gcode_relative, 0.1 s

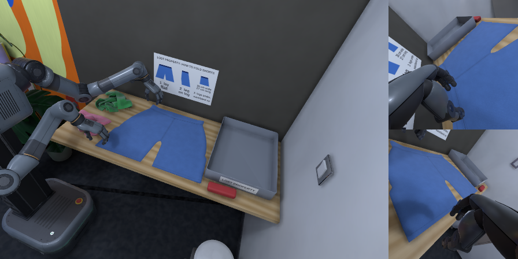R 367 218 122, 0 -1 -100, 91 41 -1, 52, tips 16 13 123, 27 81 125, 6 81 125, -16 81 121. L 462 638 126, -1 -1 -100, -100 -3 1, 52, tips 17 -13 123, 27 -81 125, 6 -81 125, -16 -82 121. Base. Camera 979 -349 954, -15 71 -69, 93 33 14

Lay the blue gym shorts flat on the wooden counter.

T1 G91 G1 X-5.1 Y14.2 Z-12.7 A0.1 B-0.1 C0.4 S52.4
T2 G91 G1 X-0.8 Y10.7 Z-12.5 A0.0 B0.0 C0.0 S51.4
